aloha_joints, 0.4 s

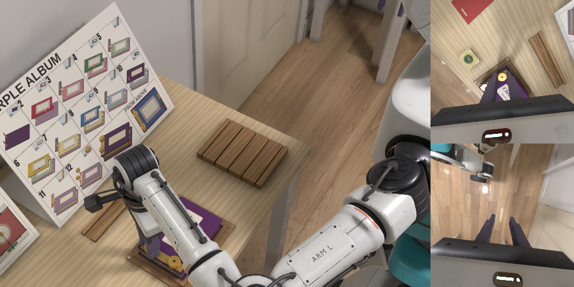R joints 126 82 -101 123 -71 108 -49, 320 -360 989, 0 0 -100, 100 5 0, 42. L joints 65 77 -58 97 85 -99 -96, 418 469 872, -1 1 -100, 91 -41 -1, 24. Torso joints 290. Base. Camera -36 867 1915, 37 -51 -77, -80 -59 0
[1.134, 1.348, -1.008, 1.694, 1.491, -1.727, -1.677, 0.19, 2.196, 1.424, -1.754, 2.153, -1.243, 1.882, -0.852, 0.32, 0.290, 0.000, 0.000, 0.000]

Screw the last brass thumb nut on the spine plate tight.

[1.133, 1.349, -1.007, 1.693, 1.493, -1.725, -1.688, 0.47, 2.196, 1.425, -1.754, 2.153, -1.242, 1.882, -0.852, 0.33, 0.290, 0.000, 0.000, 0.000]
